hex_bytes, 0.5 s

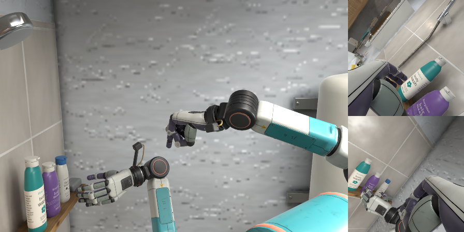R -9 254 824, -44 86 25, -69 -50 52, 0, tips 22 45 80, 18 50 119, 6 37 87, -9 32 78, -19 32 70. L -260 394 892, -99 13 9, 9 -3 100, 74, tips 15 -3 122, 21 -92 122, 4 -92 123, -13 -93 120, -28 -92 103. Camera 2015, 0 21 98, 100 0 0

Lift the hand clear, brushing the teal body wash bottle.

800800800800800800FFF80080080080080080080080080080080080080080080080F7FF77380680C802337800800800800800800800800800800800800800800800
